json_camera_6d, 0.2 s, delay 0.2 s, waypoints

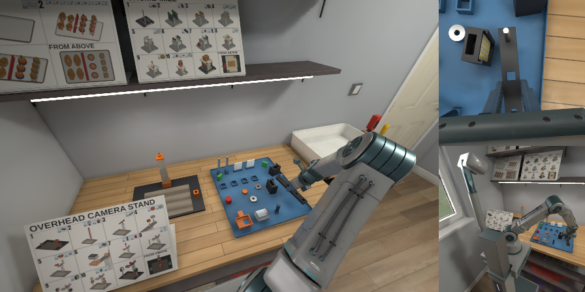R 374 220 889, -16 55 82, 89 -27 36, 28. Base. Camera 775, 0 -81 -59
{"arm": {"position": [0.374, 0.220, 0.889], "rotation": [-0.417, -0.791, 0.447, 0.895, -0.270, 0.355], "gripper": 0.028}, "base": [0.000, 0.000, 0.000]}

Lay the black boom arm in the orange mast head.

{"arm": {"position": [0.288, 0.172, 0.863], "rotation": [-0.407, -0.794, 0.451, 0.900, -0.264, 0.347], "gripper": 0.001}, "base": [0.000, 0.000, 0.000]}
